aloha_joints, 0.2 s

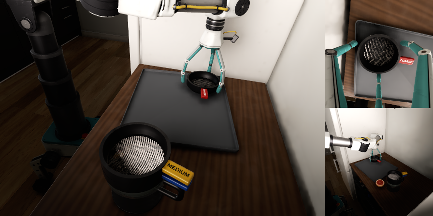R joints 69 18 -70 48 -114 85 -41, 677 -100 31, 0 0 -100, -38 -93 0, 147, tips 0 -80 199, 70 40 200, -69 40 200. Torso joints 425. Base. Camera 541 -793 440, -2 77 -63, 100 7 5
[1.202, 0.312, -1.218, 0.835, -1.994, 1.491, -0.710, 0.84, 0.000, -0.080, 0.199, 0.070, 0.040, 0.200, -0.069, 0.040, 0.200, 0.425, 0.000, 0.000, 0.000]

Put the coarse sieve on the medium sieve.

[1.199, 0.312, -1.219, 0.833, -1.996, 1.486, -0.711, 0.84, 0.000, -0.079, 0.199, 0.069, 0.040, 0.200, -0.069, 0.040, 0.199, 0.425, 0.000, 0.000, 0.000]
